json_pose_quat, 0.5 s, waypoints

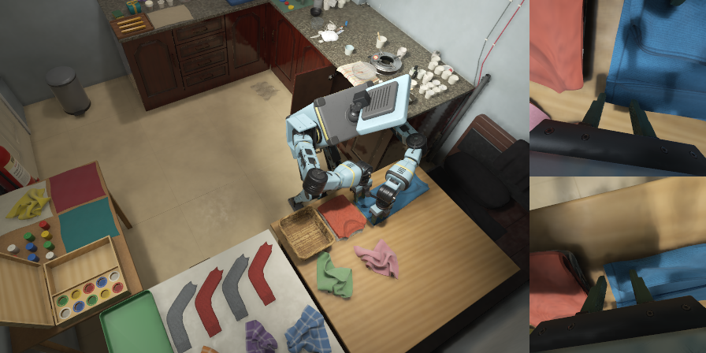R 439 -70 797, 26 1 -97, -9 100 -1, 41. L 580 -58 795, 14 0 -99, -9 100 -1, 42. Base. Camera 1034 -976 2361, -50 27 -83, 44 90 3
{"right": {"position": [0.439, -0.070, 0.797], "rotation": [0.131, -0.046, 0.990, 0.000], "gripper": 0.041}, "left": {"position": [0.580, -0.058, 0.795], "rotation": [0.070, -0.047, 0.996, -0.003], "gripper": 0.042}, "base": [0.000, 0.000, 0.000]}

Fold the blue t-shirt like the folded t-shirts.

{"right": {"position": [0.442, -0.064, 0.780], "rotation": [0.131, -0.042, 0.990, -0.001]}, "left": {"position": [0.584, -0.057, 0.779], "rotation": [0.070, -0.047, 0.996, 0.004]}}
